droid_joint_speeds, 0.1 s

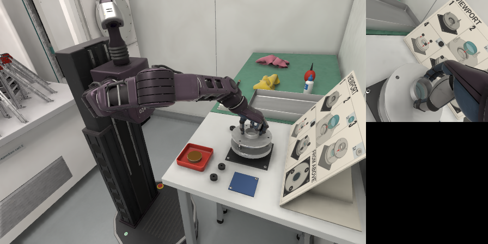R joints 112 15 -118 100 -110 51 -105, 534 53 958, 0 -1 -100, 93 36 0, 46, tips 13 9 105, 20 68 105, 5 68 105, -8 34 48, -18 34 43. Torso joints 616. Base. Camera 647 -600 1432, -43 72 -54, 88 46 -10

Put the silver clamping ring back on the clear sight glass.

[-0.05, -0.01, -0.02, -0.01, -0.06, -0.02, 0.03, 0.61, 0.000, 0.000, 0.000, 0.000, 0.000, 0.000, 0.000, 0.000, 0.000, 0.000, 0.000, 0.000, 0.000, 0.000, 0.000, 0.000, 0.000, 0.000, 0.00]
